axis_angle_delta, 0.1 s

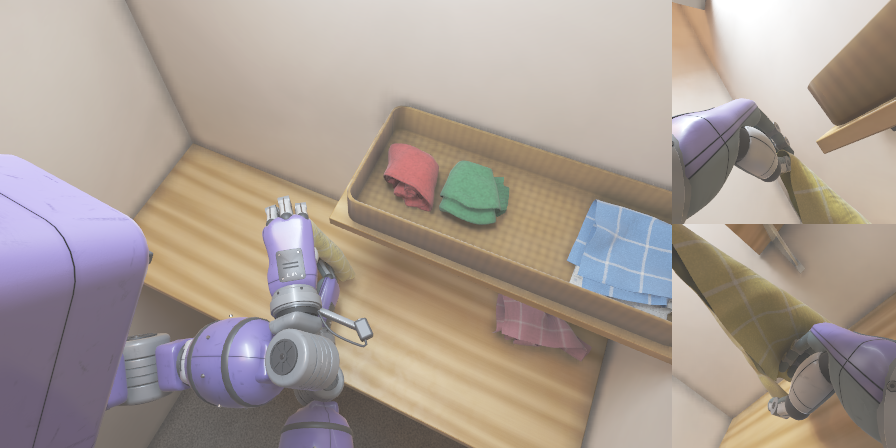R 477 70 902, 38 92 -14, 93 -37 8, 37, tips 15 21 124, 21 73 125, 4 73 125, -13 74 122. L 475 31 1111, 65 46 -60, -49 -35 -80, 0, tips 15 -43 123, 21 -56 125, 4 -55 124, -13 -51 122. Base. Camera 183 -213 1748, 42 26 -87, 44 -90 -5

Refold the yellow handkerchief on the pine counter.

right position: 0.1 0.9 0.1; rotation: 0.40 0.79 0.47 0.9; gripper: 3.6; thumb: 0.0 0.0 0.0; index: 0.0 -0.1 0.0; middle: 0.0 -0.1 0.0; ring: 0.0 -0.2 0.0
left thumb: 0.1 -1.0 -0.4; index: -0.1 0.9 -0.3; middle: 0.0 0.2 -0.1; ring: 0.0 0.0 0.0
base: 0.0 0.0 0.0
